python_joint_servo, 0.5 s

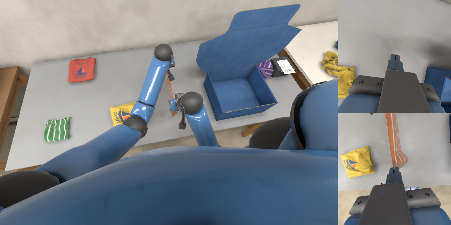R joints -23 -11 145 -4 -107 22, 381 -105 986, 44 12 -89, 2 -99 -12, 2. L joints -33 34 83 -10 -90 31, 627 -101 984, 46 -9 -89, -2 -100 9, 2. Torso joints 692. Base. Camera 89 -16 1594, 39 -8 -92, -20 -98 0
right.servo_j([-0.406, -0.196, 2.531, -0.070, -1.867, 0.380])
right.gripper.move(0.002)
left.servo_j([-0.584, 0.587, 1.446, -0.174, -1.578, 0.540])
left.gripper.move(0.002)
torso.move(0.692)
base.move(0.000, 0.000, 0.000)

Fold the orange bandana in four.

right.servo_j([-0.414, -0.194, 2.530, -0.074, -1.873, 0.384])
right.gripper.move(0.003)
left.servo_j([-0.583, 0.583, 1.448, -0.177, -1.568, 0.539])
left.gripper.move(0.004)
base.move(-0.021, 0.093, 0.002)
